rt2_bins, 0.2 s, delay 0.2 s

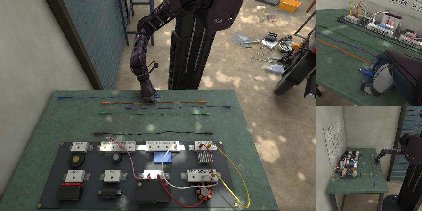R 242 -369 -3, 13 40 -91, 95 -31 0, 9, tips 15 24 90, 15 55 91, 5 36 63, -8 34 56, -18 33 50. Base. Camera 704 -507 636, -54 17 -83, 31 95 0

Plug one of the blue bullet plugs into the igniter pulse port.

0 128 128 128 128 128 128 252 128 129 128 128 125 128 128 128 128 128 128 128 128 128 128 128 128 128
